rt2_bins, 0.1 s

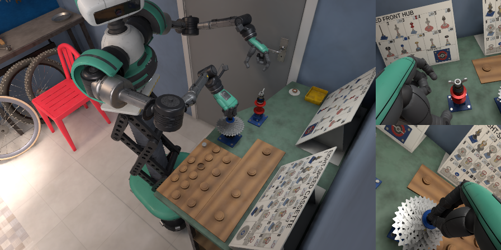R 442 1 165, 0 0 -100, 91 -42 0, 0, tips 15 45 123, 24 46 124, 5 45 122, -10 42 57, -22 41 52. L 525 214 272, -8 -42 -90, -98 19 -1, 40, tips 15 -9 117, 15 -85 118, 6 -43 75, -9 -40 66, -21 -39 60. Base. Camera 567 -792 995, -26 62 -74, 95 28 -10

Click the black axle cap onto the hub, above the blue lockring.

0 128 128 128 128 128 128 190 128 121 129 128 135 128 128 132 128 128 128 130 128 128 128 128 128 128 128 128 128 148 128 128 128 128 128 128 128 128 128 128 128 128 128 128 128 128 128 128
